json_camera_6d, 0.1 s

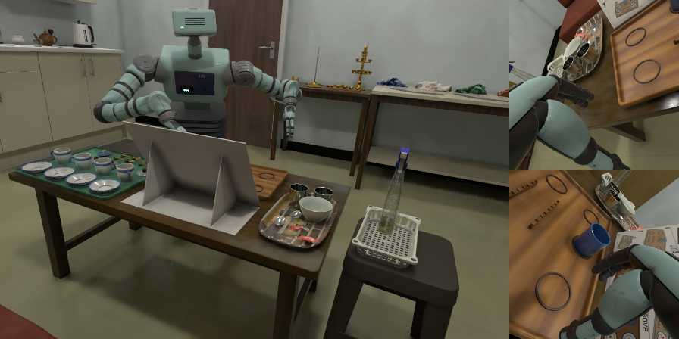R -293 -82 1235, -5 94 35, 86 22 -47, 72, tips 13 -3 105, 18 81 105, 3 81 105. L 144 -167 1383, -6 93 36, -11 -37 92, 81, tips 13 11 103, 18 -89 104, 3 -89 105. Base. Camera 497, 6 -93 -36
{"right": {"position": [-0.293, -0.082, 1.235], "rotation": [0.514, -0.273, 0.813, 0.856, 0.219, -0.468], "gripper": 0.072, "thumb": [0.013, -0.003, 0.105], "index": [0.018, 0.081, 0.105], "middle": [0.003, 0.081, 0.105]}, "left": {"position": [0.144, -0.167, 1.383], "rotation": [-0.992, -0.018, -0.122, -0.107, -0.367, 0.924], "gripper": 0.081, "thumb": [0.013, 0.011, 0.103], "index": [0.018, -0.089, 0.104], "middle": [0.003, -0.089, 0.105]}, "base": [0.000, 0.000, 0.000]}

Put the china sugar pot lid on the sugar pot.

{"right": {"position": [-0.342, -0.091, 1.253], "rotation": [0.433, -0.295, 0.852, 0.899, 0.206, -0.386], "gripper": 0.072, "thumb": [0.012, -0.002, 0.104], "index": [0.018, 0.081, 0.105], "middle": [0.003, 0.081, 0.105]}, "left": {"position": [0.144, -0.168, 1.383], "rotation": [-0.992, -0.016, -0.121, -0.107, -0.367, 0.924], "gripper": 0.081, "thumb": [0.013, 0.010, 0.103], "index": [0.018, -0.089, 0.104], "middle": [0.003, -0.090, 0.105]}, "base": [0.000, 0.000, 0.000]}
